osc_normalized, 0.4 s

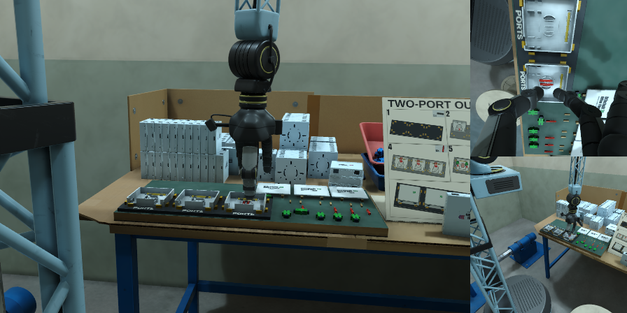R 563 -22 73, 0 1 -100, 93 36 0, 17, tips 0 -21 176, 30 125 157, 0 19 178, -30 124 157. Base. Camera -257 -421 339, 86 46 -21, 47 -88 1

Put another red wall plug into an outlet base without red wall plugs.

[0.108, -0.211, 0.037, 0.000, 0.000, 0.000, 0.77, 0.000, 0.000, 0.000, 0.000, 0.000, 0.000, 0.000, 0.000, 0.000, 0.000, 0.000, 0.000, 0.000, 0.000, 0.000]
